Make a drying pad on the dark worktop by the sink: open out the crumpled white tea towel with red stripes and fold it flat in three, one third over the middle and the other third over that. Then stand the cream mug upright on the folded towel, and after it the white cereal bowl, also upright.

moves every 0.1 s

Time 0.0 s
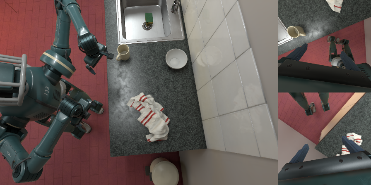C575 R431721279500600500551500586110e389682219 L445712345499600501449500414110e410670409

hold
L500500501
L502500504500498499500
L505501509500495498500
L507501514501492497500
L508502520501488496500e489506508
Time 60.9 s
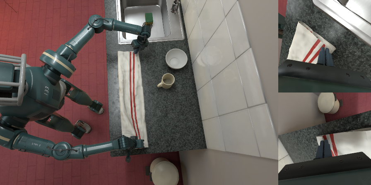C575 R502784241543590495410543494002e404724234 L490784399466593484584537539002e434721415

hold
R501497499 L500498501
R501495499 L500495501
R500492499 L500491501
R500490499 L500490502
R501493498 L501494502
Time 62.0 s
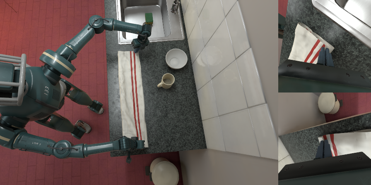C575 R503783240543590495410543494002e405724236 L490783400466593484584537539002e435722414

L501503500
hold
hold
hold
R500500500500500500528 L500500500500500500528
hold
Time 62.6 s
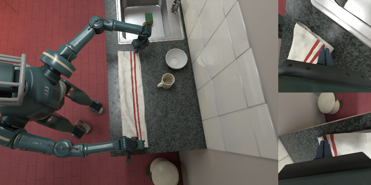C575 R503784240543590495410543494005e405724236 L491784400466593484584537539005e435722414

hold
hold
hold
hold
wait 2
R499493500 L501493501
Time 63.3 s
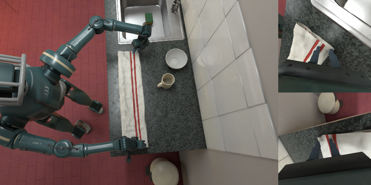C575 R503784240543590495410543494030e405724236 L491784400466593484584537539030e435723414

R497485500 L503484501500501500509
R492475500 L506474498501503499500
R488470499 L510469492501507498517
R483472497500500501500 L516470483501514496500
R480480497 L521476474501520495513e520512481
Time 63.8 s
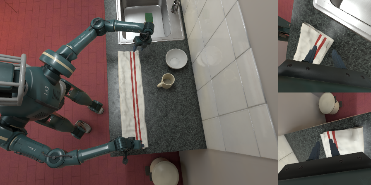C575 R498772240543590494410543494030e401715224 L496771397469594489590533529051e438725411

R479485496 L524481469501523493500e522503480
R478487495501499501500 L525482467502525492513e521496480
R477487495501499502500 L526483466502526492500e521494478
R477488496 L529485464502526492513e522495474
R477487496500500502500 L532489464501527492500
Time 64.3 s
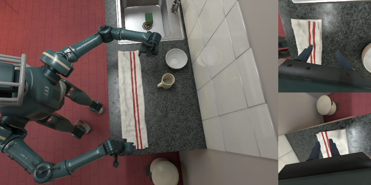C575 R486764237542591495409541493030e393708211 L510761379481598505597520485081e450724399

R476487495 L533492464501527491513
R476487495501499502500 L535496464502528491500
R476487495 L536498464502527491513
R477487495 L537500464502527491500
R477487495500500501500 L537501465502527491507
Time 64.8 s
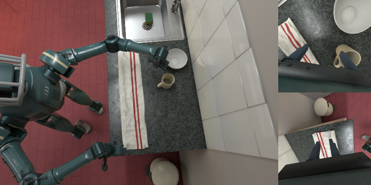C575 R473757234540592496408539493030e384702201 L529758360501599513579507439105e461723381

R477488495500500502500 L536501466501526492500
R478489495e485488490 L535501467501525492500
R483491496 L528502474501520493500
R489494498500499501500 L518502483501513495500
R494497500 L509501492500507497500
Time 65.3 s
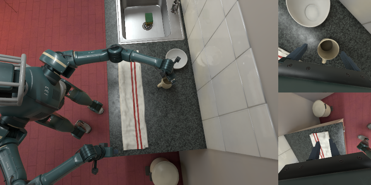C575 R463752232538592496408538492030e377697196 L544758344519598512550501413110e465720365

L504501497
hold
hold
L500506500
L501513500
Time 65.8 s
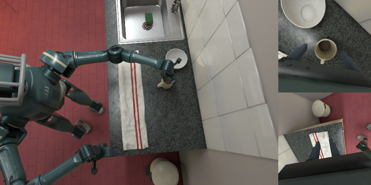C575 R462751232538593496408537492030e377697196 L545759343520597511548500412110e465720364

L502523499
L503529498
L503531498
L502526498
L501518499
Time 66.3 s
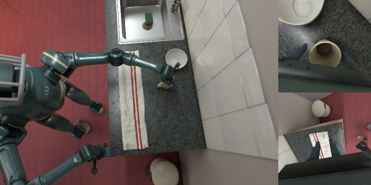C575 R462751232538593496408537492030e377697196 L547773343520597511548500412110e465726362

L500511500
hold
L500501500
hold
hold
L500500500500500500460
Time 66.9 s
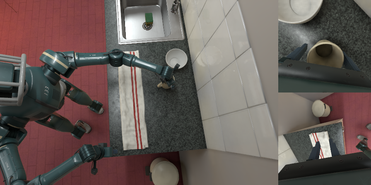C575 R462751232538593496408537492030e377697196 L547776343520597511548500412110e465727362

L500500500500500500460
L500500500500500500460
L500500500500500500460
L500500500500500500460
L500500500500500500460
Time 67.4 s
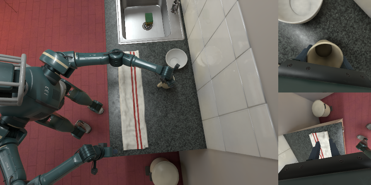C575 R462751232538593496408537492030e377697196 L547776343520597511548500412079e465727362

L500500500500500500490
L500500500500500500490
L500500500500500500490
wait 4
L497494498
L494488495
L488480490
L482475485
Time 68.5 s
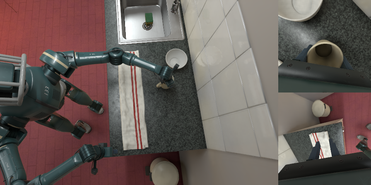C575 R463751232538593496407537492030e377697196 L544772340520597511548500412079e465727365

L475479479
L469486475
L464493471
L461497469
L460499468
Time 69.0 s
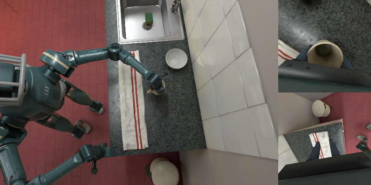C575 R463751232538593496407537492030e377697196 L527766327520597511548500412079e463728372

L460499468
L460499468e500510494
L461499467e501508491
L460500467e503497491
L461499468e504489491
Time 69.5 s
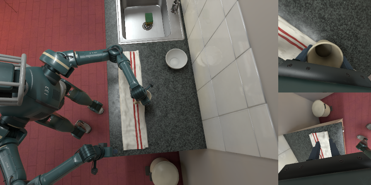C575 R463751232538593496407537492030e377697196 L505766310520597511548500412079e463731370

L463502470e504491489
L467507472e504492487
L474514478
L481517485
R500499500 L488517491
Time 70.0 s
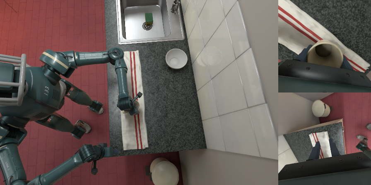C575 R462751232538593496407537492030e377697196 L489772297520597511548500412079e464729365

L495513496
L498509498
L499505499
hold
L500500500
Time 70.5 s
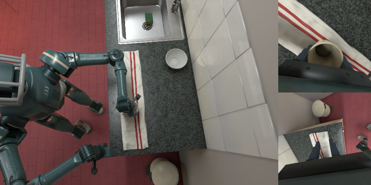C575 R462751232538593496408537492030e377697196 L488776296520597511548500412079e464731364

hold
hold
L500501500500500500525
hold
hold
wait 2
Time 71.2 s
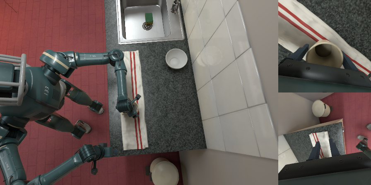C575 R462751232538593496408537492030e377697196 L488776296520597511548500412104e464731364

hold
hold
hold
L500492500
L500482501
L501471502499499500500
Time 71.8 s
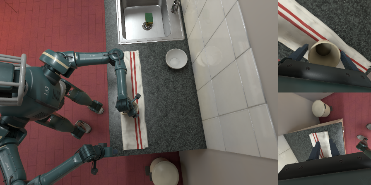C575 R462751232538593496408537492030e377697196 L488771297520597511548500412104e464730364

L504465505499498500496e502477505
L510468515498496499500e500476514
L517477526497493499489
L523489536495490498500
L528496542494488497489
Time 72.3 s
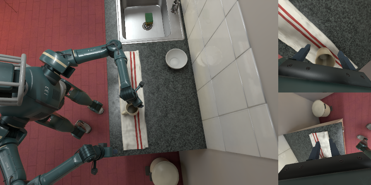C575 R462751232538593496408537492030e377697196 L495759307521597508557494418092e463722373

L529499544494488497500
L529499544494488497491
L529499545495488497500
L529499546495488497493
L527501546494488497500
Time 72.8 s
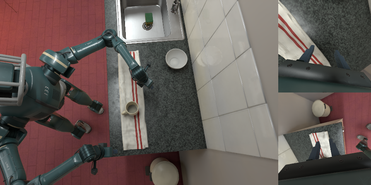C575 R462751232538593496408537492030e377697196 L512759333525597501574482436067e456721391

L526502546494488497494
L525502546494488497500
L525503547494488497493
L524504548494487497500
L524504548494488497493
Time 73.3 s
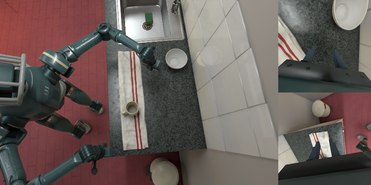C575 R462751232538593496408537492030e377697196 L524760356530595497585472455054e448721402

L523504547495488497500
L523504547495488497497
L523504546494488497500
L521504542495489497500
L515503532497492498500
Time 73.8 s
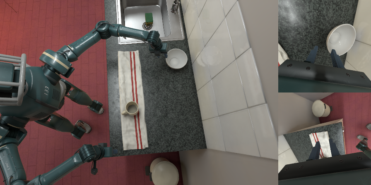C575 R462751232538593496408537492030e377697196 L538763382536593494591464480044e446721404

L510502520498495499500
L505500509499497499500
hold
hold
hold
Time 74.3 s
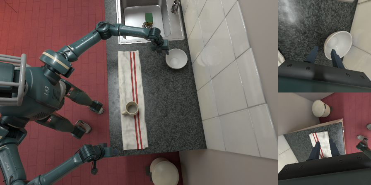C575 R462751232538593496408537492030e377697196 L540763386537593493591463483044e446721404

L502505500
L505511499
L509519497
L512524496
L511524497
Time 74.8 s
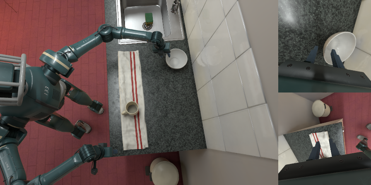C575 R462751232538593496408537492030e377697196 L544771385537593493591463483044e449724401

L509521497
L507515498
L504509500
hold
L500501500
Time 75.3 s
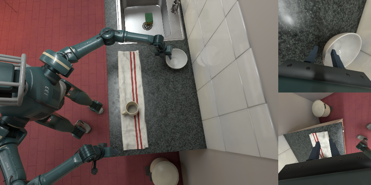C575 R462751232538593496408537492030e377697196 L546777384537593493591463483044e451726397

hold
hold
L500499500500500500460
L500499500500500500460
L500500500500500500460
Le499496501
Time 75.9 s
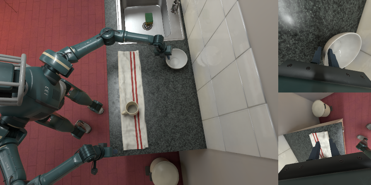C575 R462751232538593496408537492030e377697196 L546777384537593494591463483022e451726397

hold
hold
hold
hold
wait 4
L500497500
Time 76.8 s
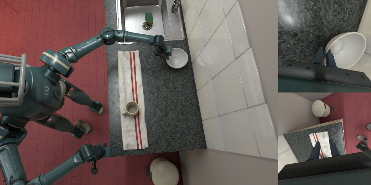C575 R463751232538593496408537492030e377697196 L546778384536593494592463483012e452725396

L500496500
hold
hold
hold
L497493499
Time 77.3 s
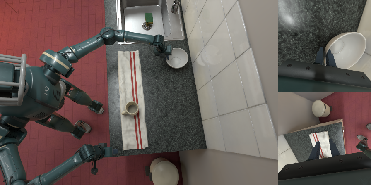C575 R463751232538593496407537492030e377697196 L546777384536593494592464483012e452725397

L493486498
L485478496500501499500
L477474493499503499500
L467478490499505499500
L460486487500508499500
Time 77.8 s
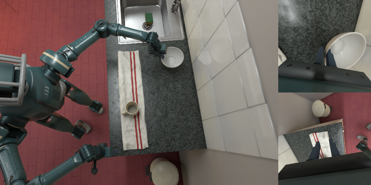C575 R463751232538593496407537492030e377697196 L536767381536593492591463480012e444721406

L454494485500510499500
L450497484499512500500
L448499484500512500500
L448499484500512500500
L448499483499512500500
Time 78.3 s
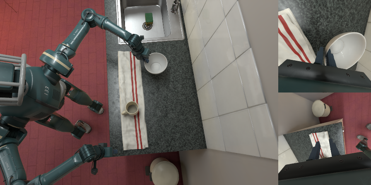C575 R463751232537593496407537492030e377697196 L507766373533593484584463459012e426714420

L448499484499512500500
L448499484500512500500
L449500484500512500500e468492511
L452503485499511500500
L456507486499509500500
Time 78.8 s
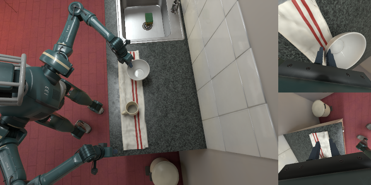C575 R463751232538593496408537492030e377697196 L482767365530593478574463444012e409709426

L464514489500506500500
L474518492500503499500
L484518496
L492515498
L497510499
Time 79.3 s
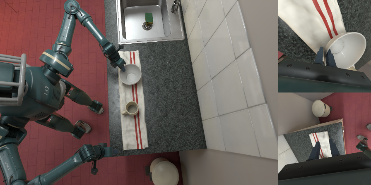C575 R462751232538593496408537492030e377697196 L469776361528593477571463440012e403706427

L499505499
hold
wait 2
L500499500499500499500
L500499500499500500524
L500499500
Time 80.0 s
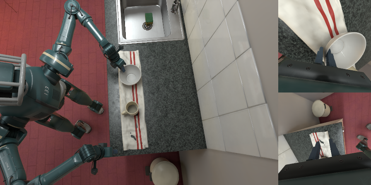C575 R463751232538593496408537492030e377697196 L469777361528593476571463440012e404706427

hold
hold
hold
hold
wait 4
L500502500
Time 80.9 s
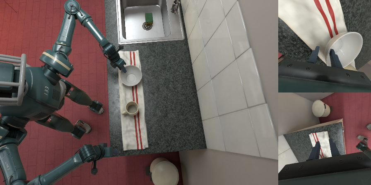C575 R462751232538593496408537492030e377697196 L469777361528593476571463440036e404706427

hold
hold
hold
L498493502
L496484505
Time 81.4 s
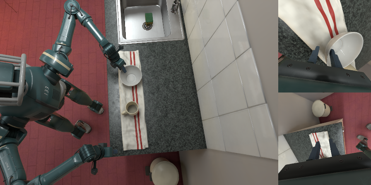C575 R462751232538593496408537492030e377697196 L469777361528593476571463440036e403705427

L493474510
L491466517e469498504
L493465527
L496467534
L497470537
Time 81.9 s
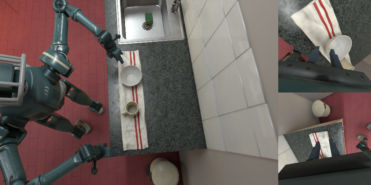C575 R462751232538593496408537492030e377697196 L466762371528593476571463440036e388704428

L498474535
L499481527
L500487518
L500494509
hold
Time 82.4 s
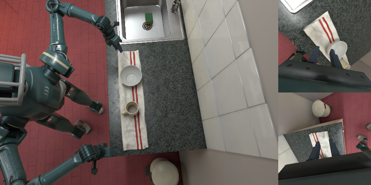C575 R462751232538593496408537492030e377697196 L465751386528593475571463440036e380703428

hold
hold
hold
hold
hold
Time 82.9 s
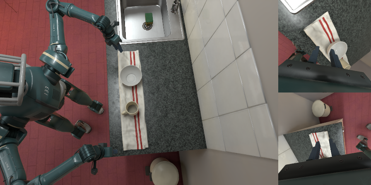C575 R462751232538593496408537492030e377697196 L465751386528593476571463440036e380703428

hold
hold
hold
hold
hold
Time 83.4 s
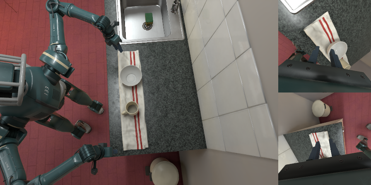C575 R462751232538593496408537492030e377697196 L465751386528593476571463440036e380703428

done
